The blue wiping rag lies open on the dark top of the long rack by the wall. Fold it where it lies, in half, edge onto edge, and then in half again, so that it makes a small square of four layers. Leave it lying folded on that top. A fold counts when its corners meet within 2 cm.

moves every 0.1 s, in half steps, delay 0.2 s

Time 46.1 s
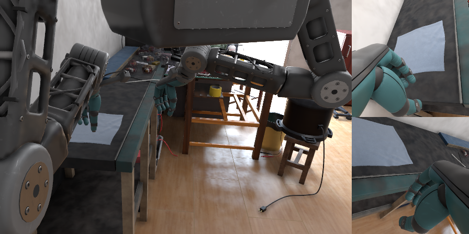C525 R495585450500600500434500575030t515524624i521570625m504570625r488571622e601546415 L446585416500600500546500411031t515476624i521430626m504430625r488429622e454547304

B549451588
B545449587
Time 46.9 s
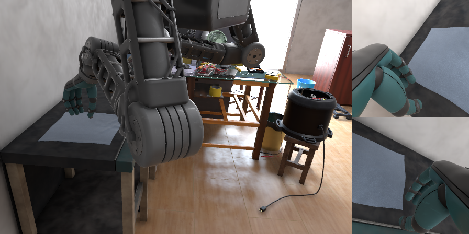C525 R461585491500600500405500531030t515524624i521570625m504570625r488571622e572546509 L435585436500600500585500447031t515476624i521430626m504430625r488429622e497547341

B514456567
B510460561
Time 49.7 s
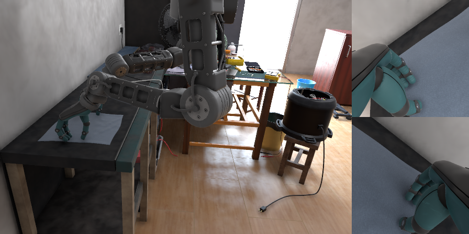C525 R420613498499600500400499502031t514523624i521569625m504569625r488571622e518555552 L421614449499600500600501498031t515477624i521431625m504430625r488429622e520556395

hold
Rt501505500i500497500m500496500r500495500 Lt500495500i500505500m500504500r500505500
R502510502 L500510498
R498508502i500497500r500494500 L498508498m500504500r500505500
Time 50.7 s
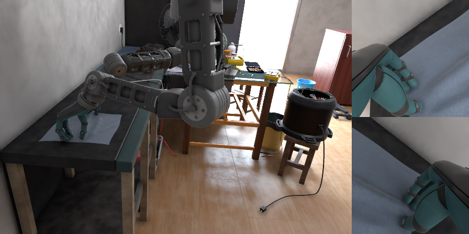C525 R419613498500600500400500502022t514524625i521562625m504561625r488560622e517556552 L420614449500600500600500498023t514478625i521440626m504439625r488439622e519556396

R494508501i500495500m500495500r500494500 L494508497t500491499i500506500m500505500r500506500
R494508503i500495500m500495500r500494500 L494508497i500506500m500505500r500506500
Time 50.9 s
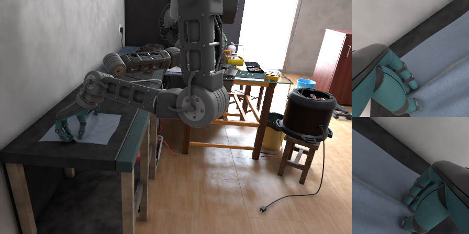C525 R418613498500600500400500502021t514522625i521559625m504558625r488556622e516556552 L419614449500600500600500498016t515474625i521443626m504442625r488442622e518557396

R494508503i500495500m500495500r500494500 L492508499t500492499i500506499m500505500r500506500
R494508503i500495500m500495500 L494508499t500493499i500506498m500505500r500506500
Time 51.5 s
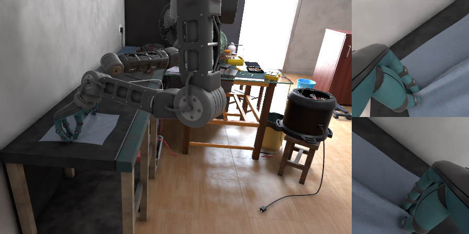C525 R416613498500600500400500502012t514522625i521550625m504548625r487547622e515556551 L417614449499600500600501498001t514468625i521453625m504451625r487453622e517557397

R502506502t506545480i498480489m501490494 L500508498
Rt506541478i496479488m501489494 Lt500490499
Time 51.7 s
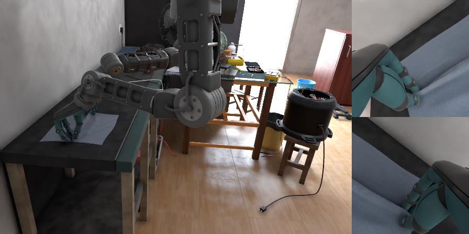C525 R416613498500600500400500502003t515529624i521546624m504547624r487547622e515556551 L417614449499600500600501498000t515467625i521453625m504453625r487453622e517557397

Lt500489499i500499500
R498490502t506535483i496479489m501490495 L496494497t501485495i499505498m500503498e493500491
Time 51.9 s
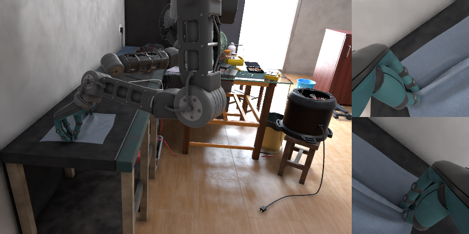C525 R416613498500600500400500502000t515535623i523546624m505546624r487547622e515556551 L417614449499600500600501498000t515466626i521452625m504453626r487453622e517557397

R494466503t505532485i497480490m501490496 L492472497t503470488i498514494m501508496e486500484
R484440502t505530487i497481490m501491496 L484442500t505461479i497522489m501511493e483500488
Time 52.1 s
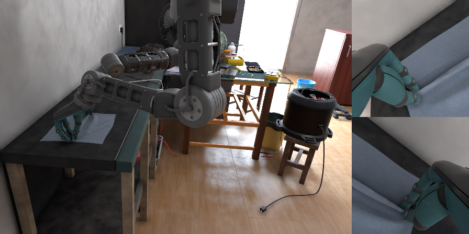C525 R416613498499600500400499502000t514536623i521547624m504546624r487547622e515556551 L418614449500600500600500498000t515465626i521451625m504453626r487453622e517557397

R476424501i497482491 L478424499t504464482i497521490m501510494e478500497
R469418502t504529488i498484492m500492496 L470418500t503465484i496519491m500509495e461500493
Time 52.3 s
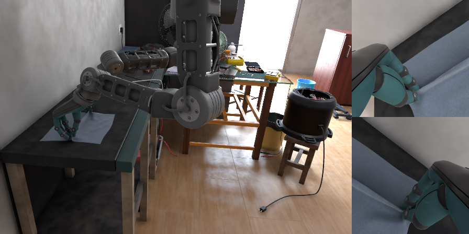C525 R415609498499600500400499502000t514535623i521546624m505546625r487547622e515556552 L417610449499600500600501498000t516463626i523451625m504453625r487453622e515557395

R462418501t504528489 L462418501t503467484i497518491m500508495e450502495
R460432499t504527489 L460430499t503467485e453502502
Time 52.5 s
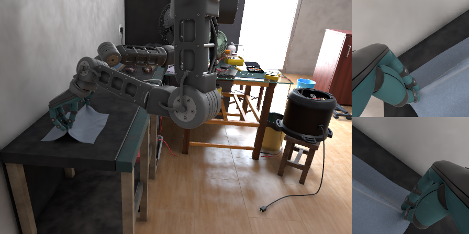C525 R413600498499600500400499502000t514536624i521547625m506546625r487547622e513556552 L414601449499600500600501498000t515463625i522451625m505454625r487453622e513557394

R466450499i498484492m498492495 L468448500t503468485m498508495
R482470502t503526489 L482470502t502468486i498518492
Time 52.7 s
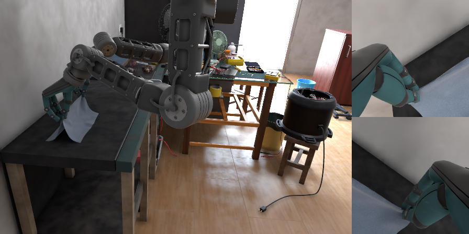C525 R408592498499600500400499502000t515536624i521548625m507547626r487547622e508557551 L410593449499600500600501498000t516463626i521450625m508453626r487453622e508557394

Lt502469486
R500498500i498484492 L500500500
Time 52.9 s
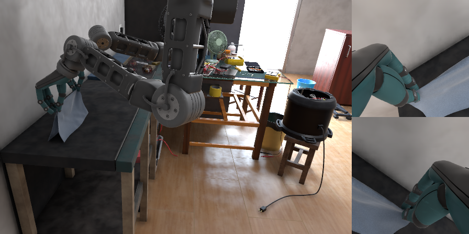C525 R405587498499600500400499502000t514536624i521548625m506547625r487547622e504557550 L406588449499600500600501498000t516463625i521450626m506453625r487453622e504557395

Rt504525490
Li497517492
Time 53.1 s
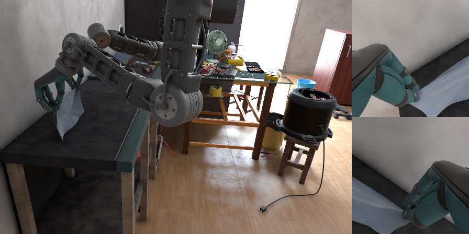C525 R405587499499600500400499502000t514536624i521548625m505547625r487547622e503557550 L406588449499600500600501498000t516463625i522451625m505454625r487453622e503557395

Lt502470487m500507496
hold
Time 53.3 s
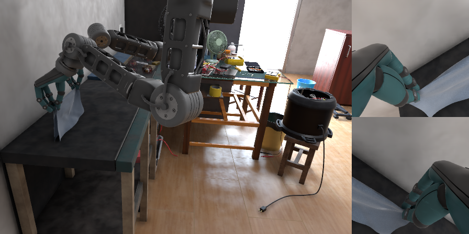C525 R405586498499600500400499502000t514536624i521548625m505547625r487547622e503557550 L406588449499600500600501498000t516463625i522451625m505454625r487453622e503557395

R504502501500500502500 L504502499500500502500
R524506501500500516500 L524506499500500516500
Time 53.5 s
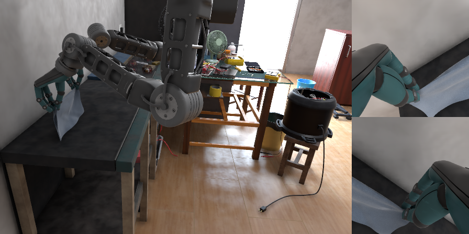C525 R405586498499600500400499502000t514536624i521548625m505547625r487547622e503557550 L406588449499600500600501498000t516463625i521450625m504454625r487453622e503557395

R550512501502500531500 L549512498500500530500
R579528500502500545500 L577526496500498544500
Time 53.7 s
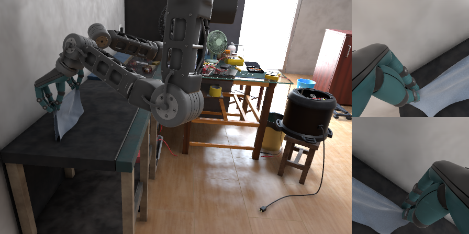C525 R405586498497600500400498502000t514536624i521548625m505547625r487547622e503557550 L406588449497600500600503498000t516463625i521450626m504454625r487453622e503557395

R585538499501500553500 L583536497501498553500
R575544500501500553500 L573542498501500553500e619464482
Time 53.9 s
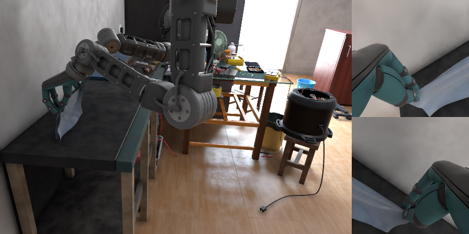C525 R410588499485599501401485502000t514536624i521548625m505547625r487547622e512556553 L412589449484599500599516499000t516463625i521450626m504454625r487453622e511557392

R561544500502500547500e590470508 L559544498500500546500e583468485
R553546497501498538500m500492496e552476517 L553548499499500538500e547476478
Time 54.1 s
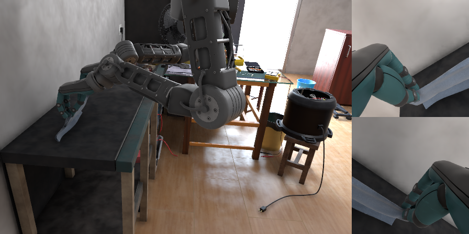C525 R419592498466594501406466502000t514536624i521548625m505547625r487547622e526553555 L420593449466594500594534499000t516463625i521450626m504454625r487453622e525554389

R557552497500498528500e534480519 L556550501500502528500e529482480
R567556499500498516500 L564552500500502516500e523484481
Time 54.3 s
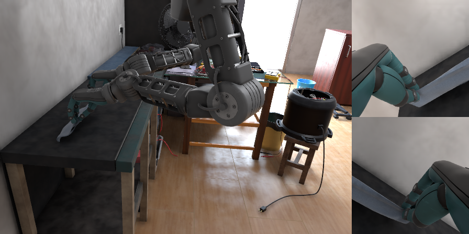C525 R424596498452588501412452502000t514536624i521548625m505547625r487547622e536550556 L425597448452588500588548499000t516463625i521450626m504454625r487453622e534550387

R573550498 L575548498
R571540499 L571540497
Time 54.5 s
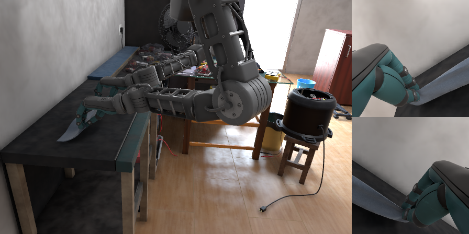C525 R430602498444583501417444501000t514536624i521548625m504546625r487547622e540548558 L431602449444583501583556498000t516462625i521450626m504454625r487453622e538548385

R559526500 L557528497
R540516501 L540516499
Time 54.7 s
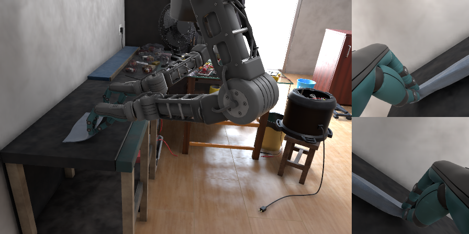C525 R436606498443582501418443501000t514536624i521548625m504546625r487547622e542546559 L437606449443582501582557498000t516462625i521450626m504454625r487453622e540546383

R520508501 L520506501
hold
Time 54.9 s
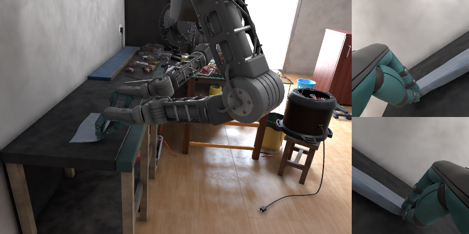C525 R444609498443582501418443501000t514536624i521548625m504546625r487547622e544545560 L445610448443582501582557498000t516462625i521450626m504454625r487453622e542545382

L498500500
hold
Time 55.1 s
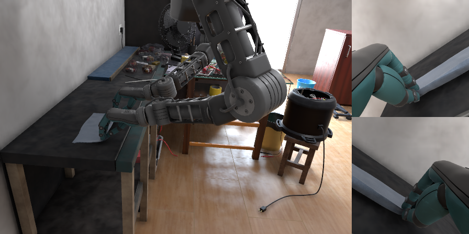C525 R445610498443582501418443501000t514536624i521548625m504546625r487547622e545544561 L447610448443582501582557498000t516462625i521450626m504454625r487453622e543544382

hold
hold
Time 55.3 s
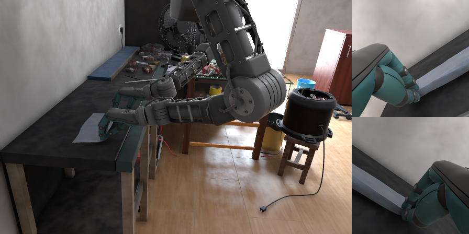C525 R445610498443582501418443501000t514536624i521548625m504546625r487547622e545544561 L447610448443582501582557498000t516462625i521450626m504454625r487453622e543544382

Rt503521491i499487494m500496496r500502500 Lt502474489i498515493m501504497r500498500
Rt502507497i500502500m500508500r499512501 Lt500491495i499500498m500491500r499488501
Rt501491500i501518501m500519501r499521500 Lt499510499i500484501m500481501r499478500
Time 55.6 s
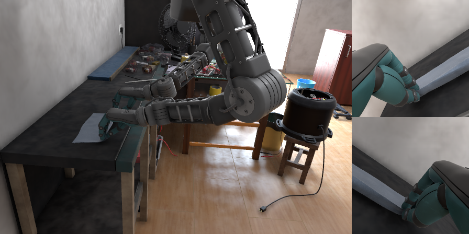C525 R445610498443582501418443501000t514536624i521548625m504546625r487547622e545544561 L447610448443582501582557498000t516462625i521450626m504454625r487453622e543544382

Rt502484501i502522501m500522501r500523500 Lt499518500i500480501m500477502r499477500
Rt501481502i502522500m500516500r501515499 Lt499521500i500479499m501483500r501485499
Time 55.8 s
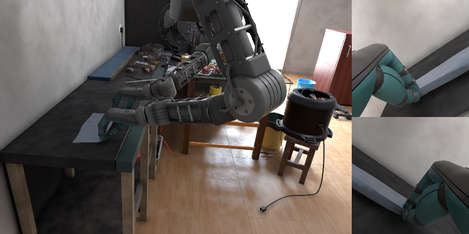C525 R445610498443582501418443501000t513536624i518549625m504547625r487548622e545544561 L447610448443582501582557498000t516462625i521449626m504454625r487452622e543544382

Rt500490500i501512499m500511499r501508499 Lt500512500i500489499m500489500r501492499
Rt500497500i501504500 Lt500504500i500496499
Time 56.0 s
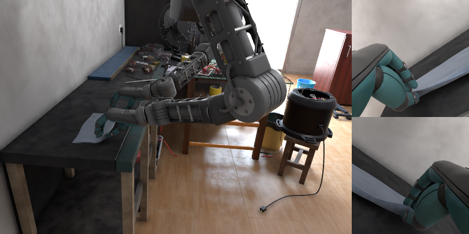C525 R445610498443582501418443501017t515530624i520562626m504562626r487566622e545544561 L447610448443582501582557498016t515468624i521437626m504438626r486434622e543544382

Rm500503500 Lr500499500
Li500501500
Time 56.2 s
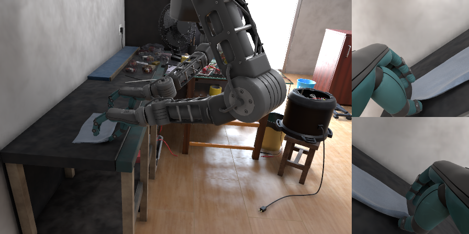C525 R445609498443582501418443501035t515521624i521573625m504570625r488572622e545544561 L446610448443582501582557498036t515479624i521427625m504430625r487428622e543544382

hold
Lt500499500
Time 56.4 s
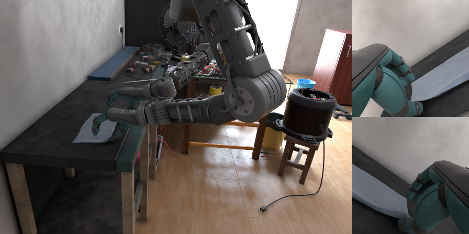C525 R445609498443582501418443501037t515521624i521573626m504573625r488574621e545544561 L447610448443582501582557498038t515480624i521427625m504427625r487427622e543544382

Rt500499500
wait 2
R516482500t500498500 L514484500
R528466500500498500500 L527466497500502500500
R522460505505482495500t500499500 L523458495495518495500
